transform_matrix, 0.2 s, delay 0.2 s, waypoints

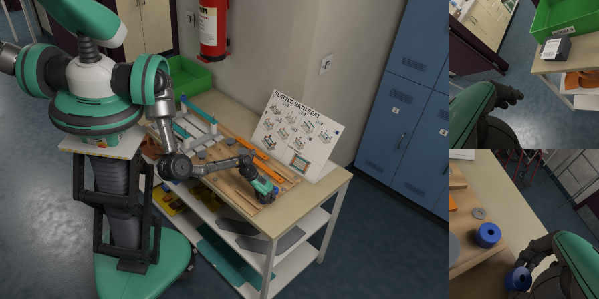R 69 -628 31, 0 0 -100, -18 -98 0, 28, tips 14 24 125, 24 67 126, 6 67 126, -10 40 66, -22 39 59. L 328 378 331, 0 0 -100, -100 -1 0, 96, tips 15 12 123, 21 -106 124, 4 -106 125, -13 -107 122, -28 -104 102. Base. Camera -1022 -634 1220, 75 13 -65, 18 -98 2
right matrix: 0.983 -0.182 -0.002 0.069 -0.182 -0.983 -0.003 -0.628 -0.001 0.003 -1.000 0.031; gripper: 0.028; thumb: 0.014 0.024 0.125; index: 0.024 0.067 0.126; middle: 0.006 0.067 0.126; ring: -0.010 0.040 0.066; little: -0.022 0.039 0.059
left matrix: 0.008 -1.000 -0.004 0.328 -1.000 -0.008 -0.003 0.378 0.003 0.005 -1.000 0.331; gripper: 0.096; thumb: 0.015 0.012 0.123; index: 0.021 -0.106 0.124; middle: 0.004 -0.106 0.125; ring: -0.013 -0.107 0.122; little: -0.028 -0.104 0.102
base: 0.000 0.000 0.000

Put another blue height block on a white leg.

right matrix: 0.983 -0.182 -0.002 0.069 -0.182 -0.983 -0.002 -0.628 -0.001 0.003 -1.000 0.030; gripper: 0.012; thumb: 0.015 0.034 0.122; index: 0.023 0.061 0.124; middle: 0.006 0.065 0.124; ring: -0.010 0.040 0.063; little: -0.021 0.039 0.056
left matrix: 0.001 -1.000 0.000 0.329 -1.000 -0.001 0.000 0.379 0.000 0.000 -1.000 0.331
